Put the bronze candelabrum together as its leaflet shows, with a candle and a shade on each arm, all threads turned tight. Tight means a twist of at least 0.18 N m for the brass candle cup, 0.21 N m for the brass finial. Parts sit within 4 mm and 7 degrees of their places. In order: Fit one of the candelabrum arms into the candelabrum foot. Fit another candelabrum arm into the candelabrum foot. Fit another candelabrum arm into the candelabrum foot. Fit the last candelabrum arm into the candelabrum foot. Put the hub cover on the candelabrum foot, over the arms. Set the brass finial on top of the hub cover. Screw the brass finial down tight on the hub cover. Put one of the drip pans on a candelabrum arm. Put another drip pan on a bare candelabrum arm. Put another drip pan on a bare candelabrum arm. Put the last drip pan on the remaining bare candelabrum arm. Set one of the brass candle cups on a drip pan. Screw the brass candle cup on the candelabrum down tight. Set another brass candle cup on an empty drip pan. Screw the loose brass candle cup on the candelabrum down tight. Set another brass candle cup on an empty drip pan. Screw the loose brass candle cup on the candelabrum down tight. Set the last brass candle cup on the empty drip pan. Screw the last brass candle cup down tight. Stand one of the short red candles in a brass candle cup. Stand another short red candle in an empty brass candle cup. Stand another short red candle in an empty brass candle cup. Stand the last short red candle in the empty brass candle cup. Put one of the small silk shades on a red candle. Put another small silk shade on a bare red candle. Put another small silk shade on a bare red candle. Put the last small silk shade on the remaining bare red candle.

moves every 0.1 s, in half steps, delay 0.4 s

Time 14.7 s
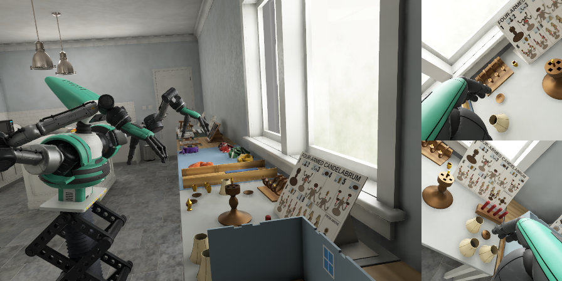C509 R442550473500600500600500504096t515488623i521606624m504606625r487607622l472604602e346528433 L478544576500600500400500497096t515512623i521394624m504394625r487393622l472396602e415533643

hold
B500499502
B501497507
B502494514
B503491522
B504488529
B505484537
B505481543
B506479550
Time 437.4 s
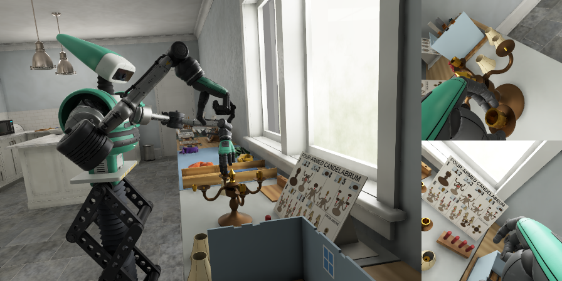C509 R503520449500600500598500522040t515509617i515585618m506543574r490540566l478539559e424524407 L510586557500600501487499599035t515478624i524428625m507428625r490460566l479461560e446529634

L499500498500404500500e483554492
L499500498502396499500
L500498500502388499500
L502498499502386499500t500499500m500501500
L502498499502394499500t500496500i499504500m500505500
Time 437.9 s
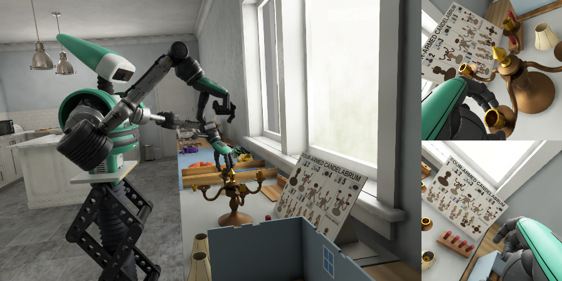C509 R503520449500600500598500522040t515509617i515585618m506543574r490540566l478539559e424524407 L509587556499600500418499557035t515478624i524428625m507428625r490460566l479461560e438534639

L500500500503406501500e542530429
L500500500503432501500t500496500i500504500m500505500
L498500501503460501500t500497500i500504500m500504500
L498500501501486502500t500497500i500504500
L498500501501506502500t500501500i500501500m500501500
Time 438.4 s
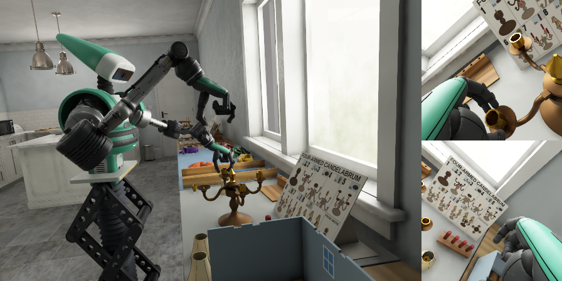C509 R503520449500600500598500522040t515509617i515585618m506543574r490540566l478539559e424524407 L509586556500600499405500467029t515475624i524431625m507432625r490460566l479461560e446544625

L498502501501542502500t500495499i500501500m500503499r500500499l500500499
L498502501500582500500t501489498i499504499m499505498r500500497l500500498
L498500501500606500500t501484496i499507498m499508497l501500497e458460578
L497500499498614501500i499507498r500500497
L500500500498612501500t500485496i499509498m500509497r500500497l501500497
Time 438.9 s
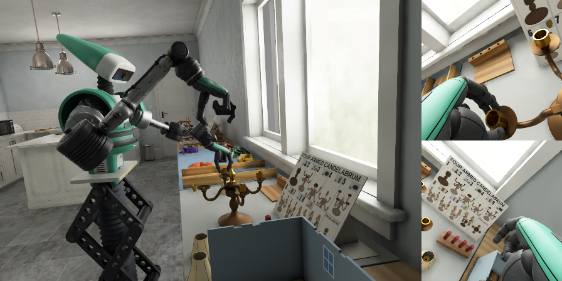C509 R503520449500600500598500522040t515509617i515585618m506543574r490540566l478539559e424524407 L509586556500600500407500462024t515473624i524434625m507434625r490460566l479461559e447545623

L499500498497608499500t500487496r500500497e485448539
L497500499497602499500i499508498r500500497l500500498e505436523
L500500500498596501500t500488497i499507498m500508498r500500497l500500498
L500500500498594501500t501489497i499506498m500507498l500499498
L500498500498596501500t500489497r500499498l500499498
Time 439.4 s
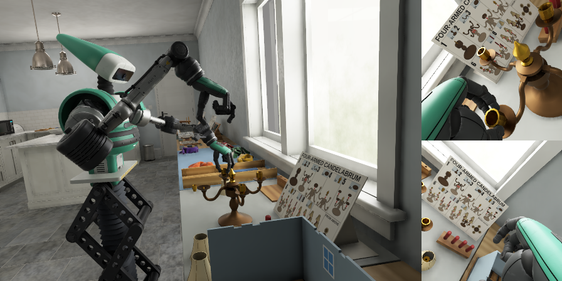C509 R503520449500600500598500522040t515509617i515585618m506543574r490540566l478539559e424524407 L509586556500600501416499555021t515471624i524435625m506435625r490460561l479461555e439534638

L500500500498602501500t500490498i499505499m501505498
L500500500498608501500t500491498r499499499l500499499
L500500500499612498500i499505499r499499499e559504423
L499500498499614498500t500492498l500499499
L499500498500614500500i500504499r500499499l500499499
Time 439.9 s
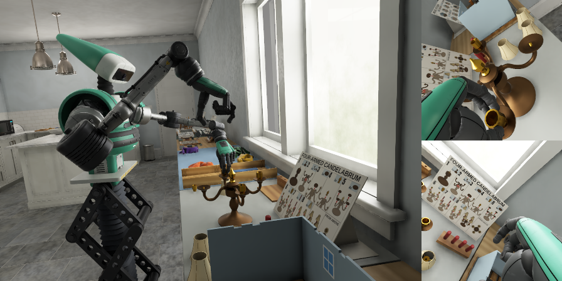C509 R503520449500600500598500522040t515509617i515585618m506543574r490540566l478539559e424524407 L509586556500600501488499599021t515472624i524435625m506436625r491460558l479460552e446531633

L500500500500606500500m500505499r500499499
L500500500502592499500t500493498i500503499m500503499
L498500501502564499500t500497500i499501500m500501500e525482443
L498500501503536501500t500501500i499500500m500500499r500501501
L498498501502516499500i500499500m500499500
